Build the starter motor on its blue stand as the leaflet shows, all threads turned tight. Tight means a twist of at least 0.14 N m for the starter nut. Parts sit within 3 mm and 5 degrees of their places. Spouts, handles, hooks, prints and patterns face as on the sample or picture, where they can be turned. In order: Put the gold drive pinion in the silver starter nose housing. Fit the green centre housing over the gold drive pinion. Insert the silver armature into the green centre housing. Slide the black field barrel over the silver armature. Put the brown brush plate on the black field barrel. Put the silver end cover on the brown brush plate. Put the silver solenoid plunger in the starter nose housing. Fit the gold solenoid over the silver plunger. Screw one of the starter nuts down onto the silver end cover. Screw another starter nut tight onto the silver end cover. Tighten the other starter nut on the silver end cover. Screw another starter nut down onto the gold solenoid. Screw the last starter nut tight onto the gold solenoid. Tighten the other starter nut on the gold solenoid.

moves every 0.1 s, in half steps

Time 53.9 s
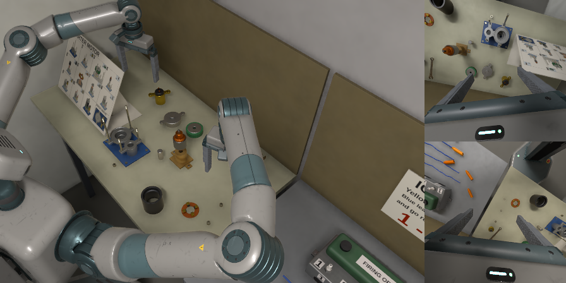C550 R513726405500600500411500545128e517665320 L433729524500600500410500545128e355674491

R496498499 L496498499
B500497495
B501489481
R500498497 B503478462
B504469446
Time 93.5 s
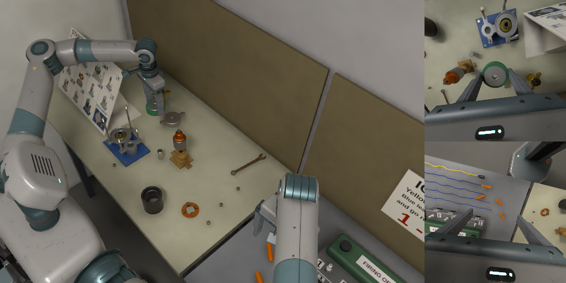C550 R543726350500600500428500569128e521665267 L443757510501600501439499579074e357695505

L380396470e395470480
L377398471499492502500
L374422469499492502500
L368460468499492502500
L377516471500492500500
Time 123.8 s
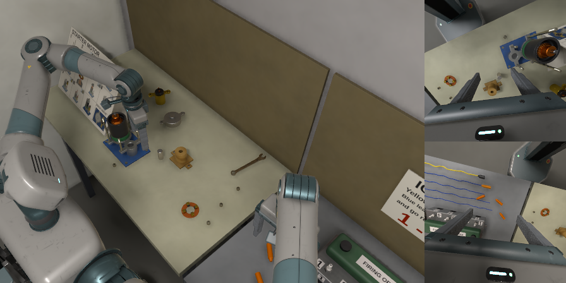C550 R543726350500600500428500569128e521664267 L437762470499600501452499588090e360692504

L597556391499506497500
L596556392499506497500
L596558392
L596558392498506499500
L597558391498506499500e655522456
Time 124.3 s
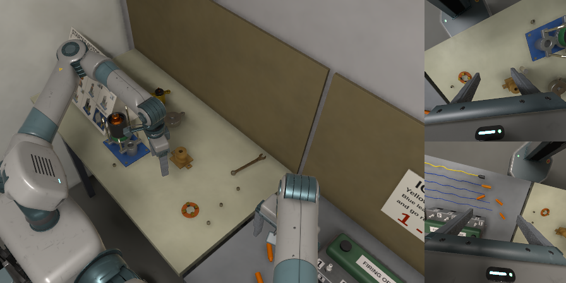C550 R543726350500600500428500569128e521665267 L454771452499600501455499589090e389693501

L598556393e651522447
L596556392499506497500
L593554398499506497500
L580554409
L566552427499504497500
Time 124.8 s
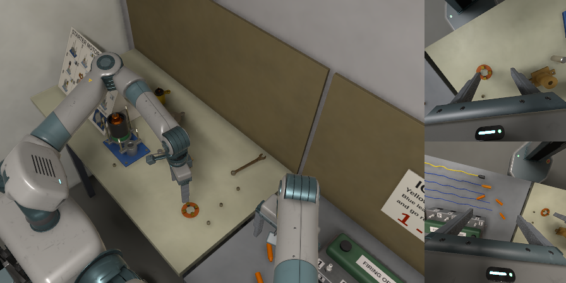C550 R543726349500600500428500569128e521665267 L472782432499600500458499591090e417698490

L542540450
hold
hold
L500502496
hold
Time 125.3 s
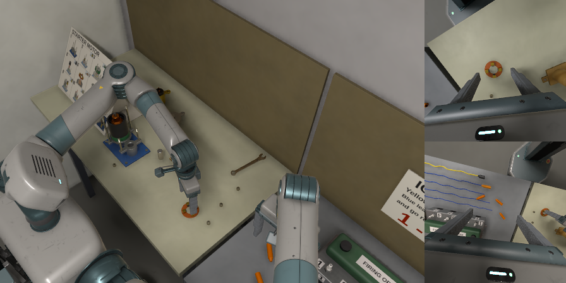C550 R543726350500600500428500569128e521664267 L480789424500600500460500592090e424702485

hold
hold
hold
hold
L495498502
hold
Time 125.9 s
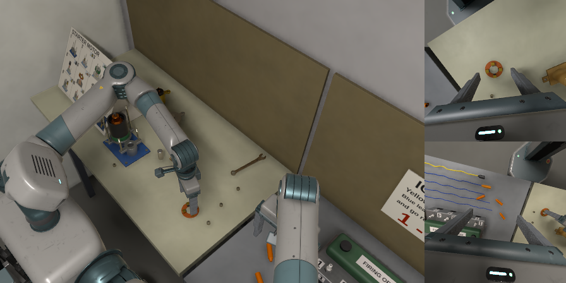C550 R543726349500600500428500569128e521665267 L480789424500600500460500592090e425702485

L496498503
hold
hold
L499516497500502500492
L503536495
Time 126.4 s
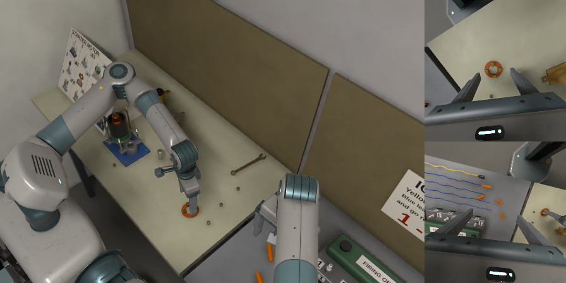C550 R543726349500600500428500569128e521665267 L480790424500600500460500592082e424702486

L504554493
L506558494
L503554495e518532492
L501542498
L498528499
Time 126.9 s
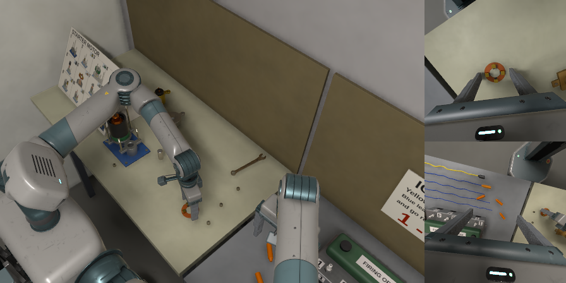C550 R543726350500600500428500569128e521664267 L481799423500600500461500592082e427709485

hold
hold
hold
hold
L496498498500500500460
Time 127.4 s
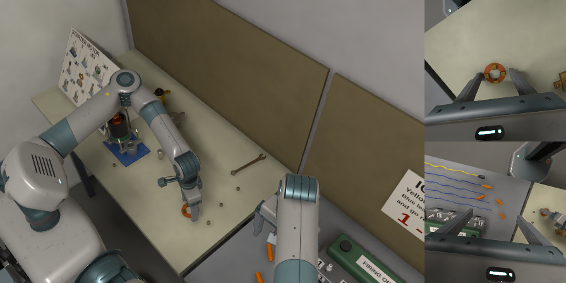C550 R543726349500600500428500569128e521664267 L481801423500600500461500592076e428710485

L496498498500500500460
L496498498500500500460
L497498501500500500490
L497498501500500500490
L497498501500500500490
L497494501
L497472501
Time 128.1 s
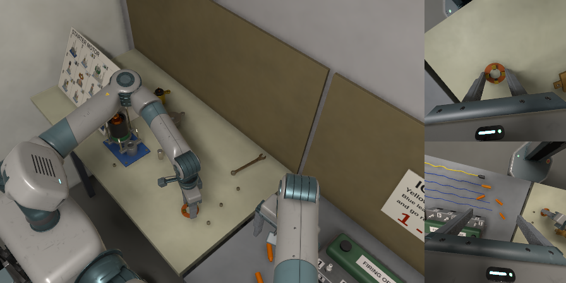C550 R543726349500600500428500569128e521664267 L481801423500600500461500592056e428710485

L493444505500498500500
L475418525500496500500
L452404547500492500500
L429404573500490500500
L413410587500490500500e380442559
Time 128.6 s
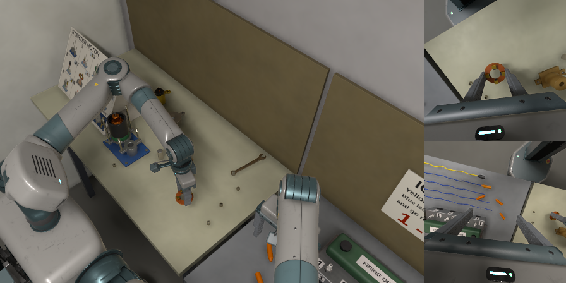C550 R543726349500600500428500569128e521664267 L474786430500600500457500590056e419701489

L405416597500490500500
L404420600500490500500
L402422599501488503500
L401422601501488503500
L401422601501488503500
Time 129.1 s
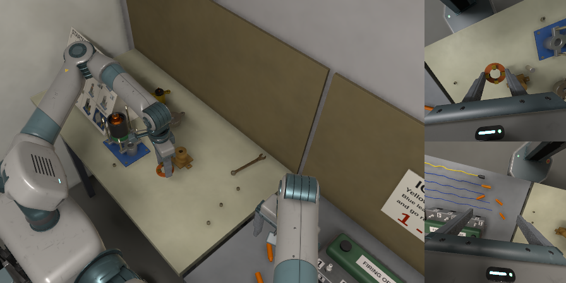C550 R543726349500600500428500569128e521665267 L457771449500600500451500587056e392693500

L401422601502488501500e351474525
L401422601500488500500e350480518
L402422600500488500500e354486511
L402424600499488502500e359492504
L401424601501490503500
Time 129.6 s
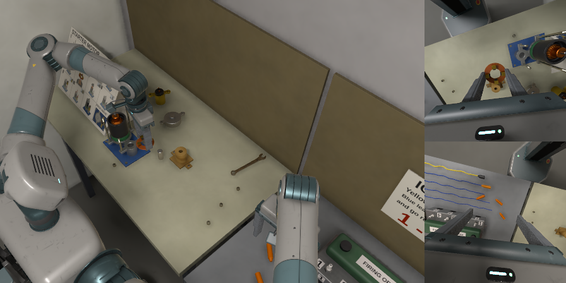C550 R543726349500600500428500569128e521665267 L438756468500600500444501583056e363689503

L403422602502490501500
L403422602502490501500
L402422600502488501500
L401428601502488501500e396510483
L400454603502488501500e400520483
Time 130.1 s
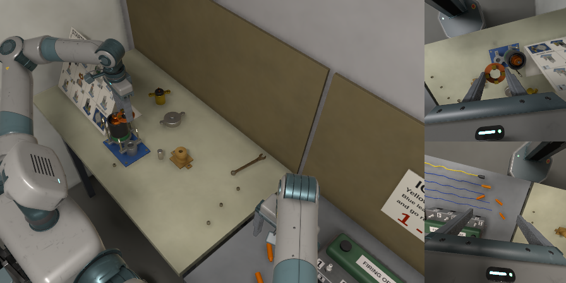C550 R543726350500600500428500569128e521665267 L422744486500600500439500579056e340691502

L403490602502488501500e406532484
L416540585499490502500
L437578564502490501500
L462592537
L482586517502496501500
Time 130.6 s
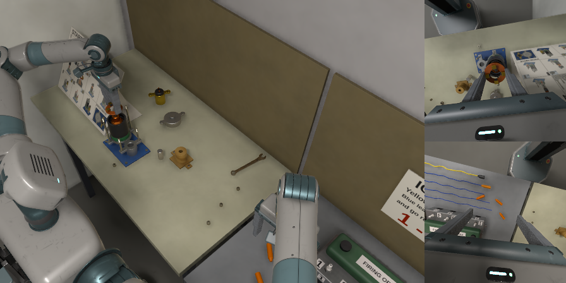C550 R542726350500600500428500569128e521665267 L407751502500600500433500575056e324699499

L493556505
hold
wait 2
L499500497
hold
hold
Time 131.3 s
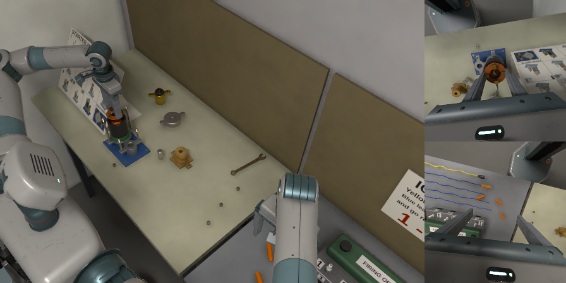C550 R543726350500600500428500569128e521665267 L407757502500600500433500574056e323702500

hold
hold
L499498497
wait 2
L499504497
L499510497
L499516497
L499522497
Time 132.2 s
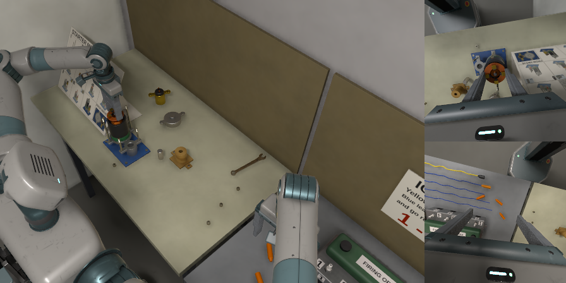C550 R543726350500600500428500569128e521665267 L407759502500600500433500574056e323703500

L499526497
L499528497
L498526499
L498526499
L498522499499500497500
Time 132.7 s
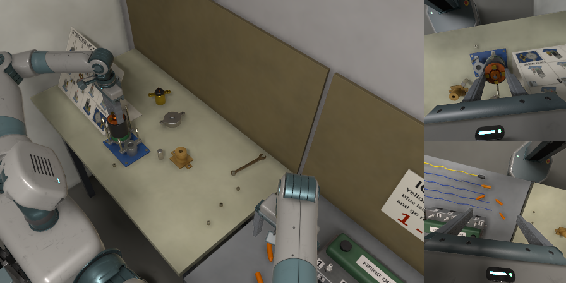C550 R543726350500600500428500569128e521665267 L407764502500600500433499574056e323705500

L499520497
L499520497
L499518497
L499510497
L499502497
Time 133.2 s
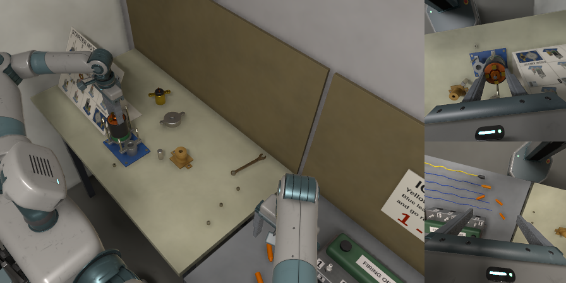C550 R543726349500600500428500569128e521664268 L407764502500600501433500574056e323705500

L499500497
hold
hold
hold
hold
L499500497498500499519
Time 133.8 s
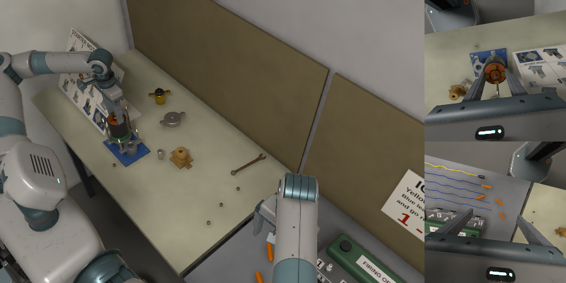C550 R543726350500600500428500569128e521664267 L407764502500600501433500574056e322705500

hold
hold
hold
hold
hold
L498492499
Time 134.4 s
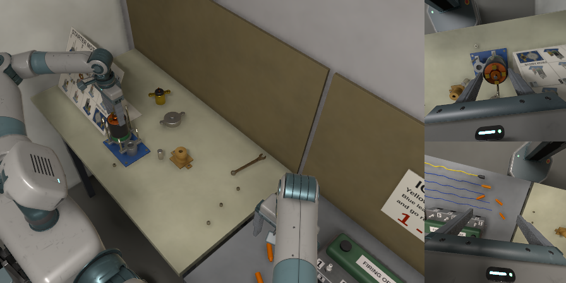C550 R543726350500600500428500569128e521665267 L407764502501600500433501574075e322706500

L498468499e510480498
L502438501500498500500
L522410514500494500500
L546400529500488500500
L577424548502484501500
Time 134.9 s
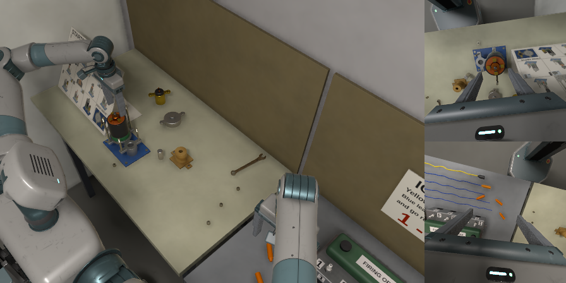C550 R542726350500600500428500569128e521665267 L411751504501600500430501572075e325700500

L597466561502482501500e607460521
L605518567502482501500
L605558567500482500500
L599586566500482500500
L598598563501482498500
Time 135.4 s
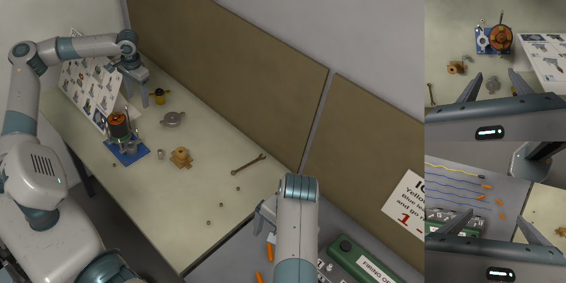C550 R543726350500600500428500569128e521664267 L430756517499600499422500563075e345697504

L595602564503482499500e602536518
L596604562503482499500e602538513
L594602561503482499500e608540510
L591600560503484499500e604544505
L580588554504486497500e596544503
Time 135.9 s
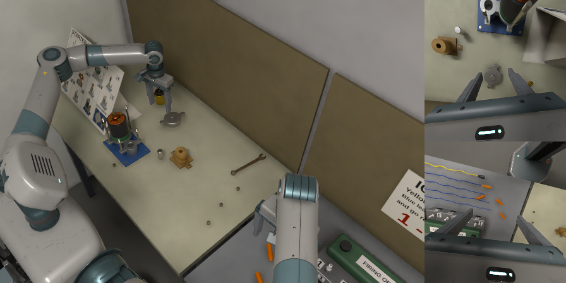C550 R543726350500600500428500569128e521665267 L449775528499600499416500554075e365704507

L565576544504488497500e581538500
L541552529
hold
L506510506501498498500
hold
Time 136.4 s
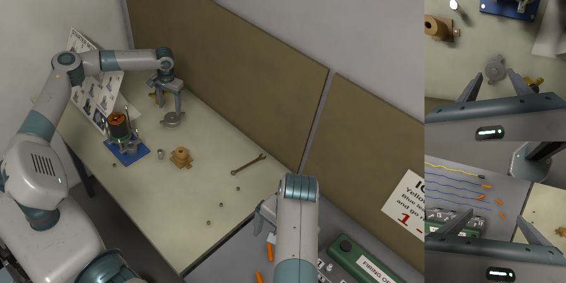C550 R543726350500600500428500569128e521665267 L455784533500600500413500550075e374708507

hold
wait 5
L497498501
hold
hold
hold
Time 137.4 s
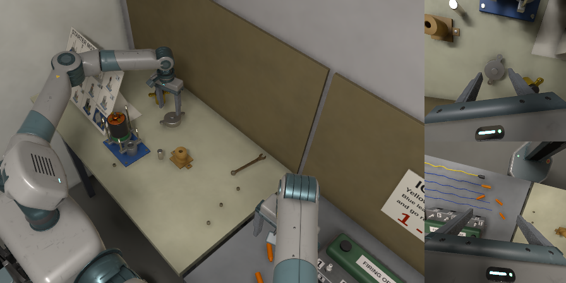C550 R543726350500600500428500569128e521665267 L455784533500600500413500550075e374709507

L504524502500498500524
L507550504500494500500
L509574505
L506582506
L504574502
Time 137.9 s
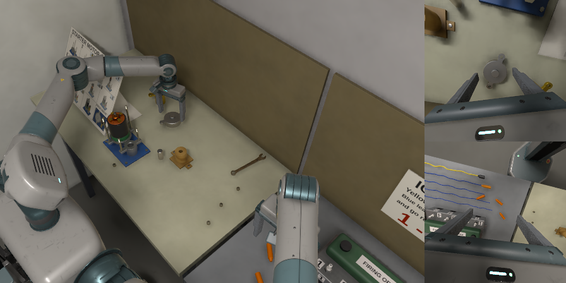C550 R543726350500600500428500569128e521665267 L457794534500600500412500548099e377713507

L500560500
L498538499
hold
hold
hold
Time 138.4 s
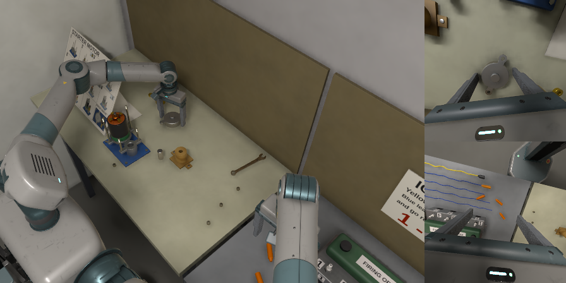C550 R543726350500600500428500569128e521665267 L457801534500600500412500548099e377718507

hold
L498498499500500500460
L498498499500500500460
L498498499500500500460
L498498499500500500460
L498498499500500500490
L498498499500500500490
L498494499500500500490
L496472498500498500500e499480497
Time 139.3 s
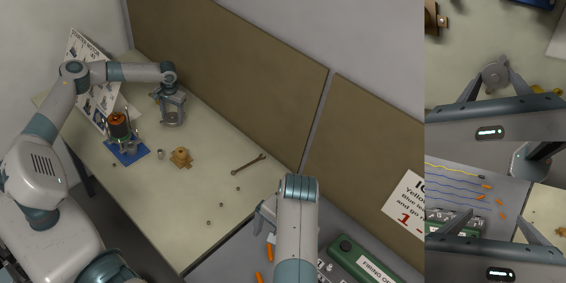C550 R543726350500600500428500569128e521665267 L457801534500600500412500548075e377718507

L493444496
L478406486501496498500
L461382475500494500500
L449364468500492500500
L443358463500492500500e439432495
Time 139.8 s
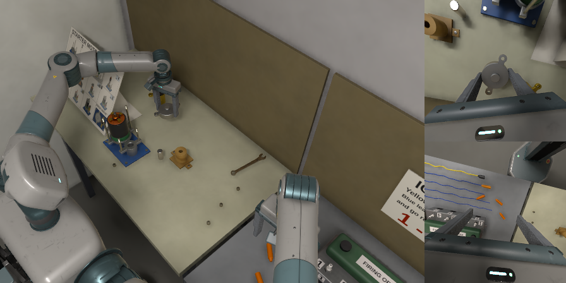C550 R543726350500600500428500569128e521665267 L452783531500600501410500545075e371709508

L439356461500492500500e438432492
L437358457499492502500e440432489
L428366453497492501500e432440487
L420374446497492501500
L408386440497492501500
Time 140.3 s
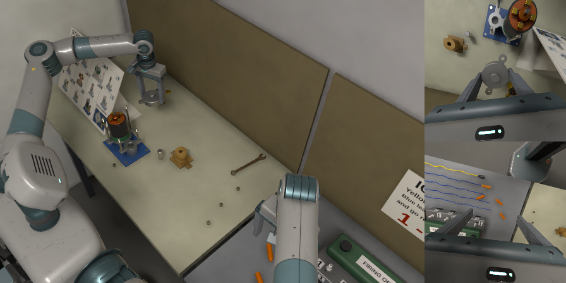C550 R543726350500600500428500569128e521665267 L439757523501600500408500540075e357697505

L399394435499490502500
L392402431499490502500
L388412429499490502500e403478478
L384440425499492502500e395492476
L382476424497492501500e392510477
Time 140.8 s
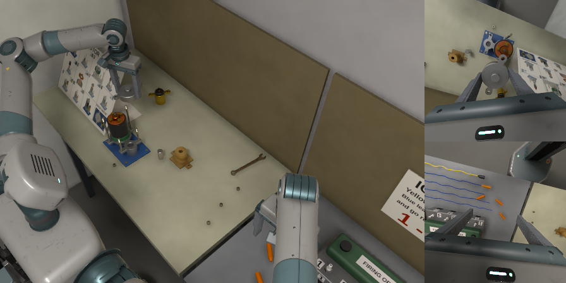C550 R543726350500600500428500569128e521665267 L422742511501600501406500535075e338692502

L398530432497492501500e401532481
L419570448497492501500e421546487
L450588467e446546494
L474582481
L490556490
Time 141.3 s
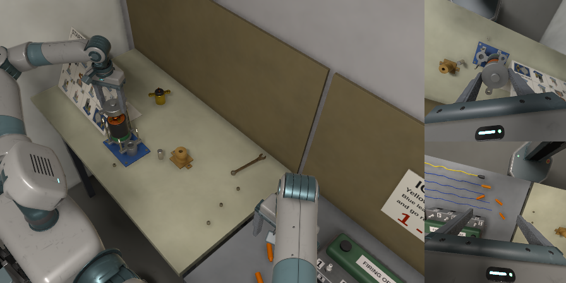C550 R542726350500600500428500569128e521665267 L407752502500600500405500531075e324699499

hold
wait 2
L498498499
hold
hold
L499504497
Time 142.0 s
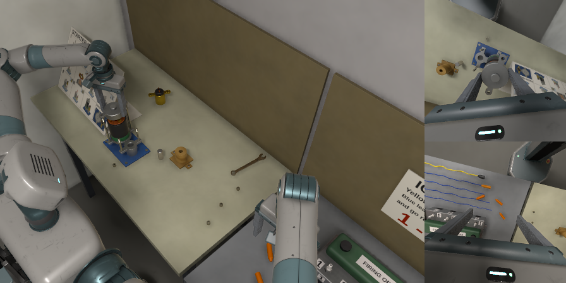C550 R543726350500600500428500569128e521665267 L407756502500600500405500530075e323700499

L499510497500502500500
L499518497
L499524497
L498530499
L498530499
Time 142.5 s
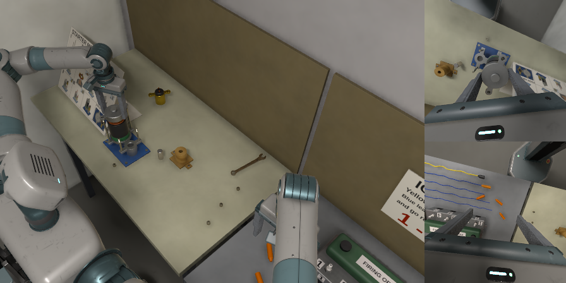C550 R543726350500600500428500569128e521665267 L407760502500600500405500531075e323702499

L498526499
L499520497
hold
hold
hold
L498498499
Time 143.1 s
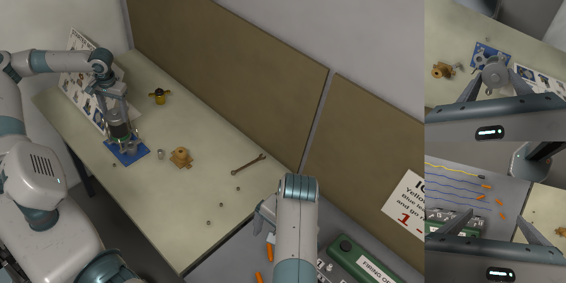C550 R543726350500600500428500569128e521665267 L407763502500600500405500531075e322703500

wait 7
L499498497500500500515
hold
hold
hold
hold
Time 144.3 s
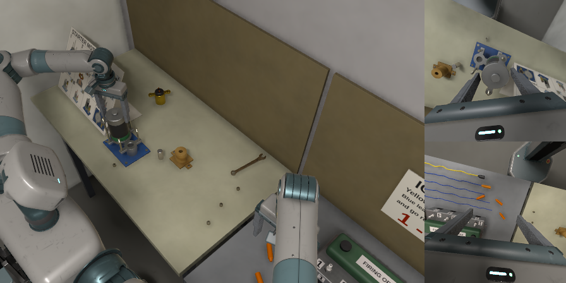C550 R543726350500600500428500569128e521665267 L407763502500600500405500531090e323703500

L498500499
hold
L497484501
L498456499501500498500
L506422497503494499500
L520394488503484499500
L546396477500474500500
